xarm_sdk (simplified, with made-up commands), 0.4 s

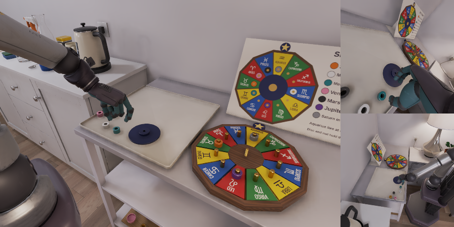R 386 124 78, 0 -1 -100, 71 -71 1, 43, tips 15 18 125, 24 75 126, 6 75 125, -9 40 66, -21 39 59. Base. Camera 133 -420 462, 56 62 -55, 73 -69 -3
arm.set_servo_cartesian([386.3, 124.2, 78.4, 179.6, 0.1, 45.0])
arm.set_gripper_position(376)
arm.move_thumb(15.2, 17.8, 124.6)
arm.move_index(24.0, 75.3, 125.6)
arm.move_middle(6.0, 75.4, 125.2)
arm.move_ring(-9.4, 40.2, 65.8)
arm.move_little(-21.3, 39.3, 59.4)
base.move(0.0, 0.0, 0.0)

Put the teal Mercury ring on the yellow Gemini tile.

arm.set_servo_cartesian([380.0, 146.5, 60.2, 180.0, -0.1, 45.1])
arm.set_gripper_position(380)
arm.move_thumb(15.3, 17.3, 124.6)
arm.move_index(23.9, 76.0, 125.5)
arm.move_middle(5.9, 75.9, 125.1)
arm.move_ring(-9.5, 39.5, 65.8)
arm.move_little(-21.2, 39.3, 59.5)
base.move(-0.1, 0.1, 0.0)
